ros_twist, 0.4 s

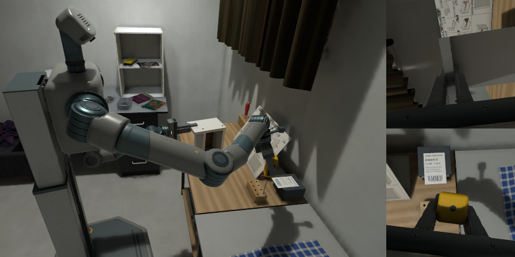R 815 -295 202, 35 -15 -93, -40 -92 0, 42. L 612 167 216, 100 1 0, 0 0 -100, 16. Base. Camera 133 -974 909, 33 80 -50, 93 -36 4

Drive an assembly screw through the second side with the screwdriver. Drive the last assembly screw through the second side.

right_twist: {linear: {x: 0.000, y: -0.001, z: -0.016}, angular: {x: 0.00, y: 0.00, z: 0.00}}
right_gripper: {position: 0.032}
left_twist: {linear: {x: 0.000, y: 0.000, z: 0.000}, angular: {x: 0.00, y: 0.00, z: 0.00}}
left_gripper: {position: 0.000}
cmd_vel: {linear: {x: 0.000, y: 0.000}, angular: {z: 0.000}}
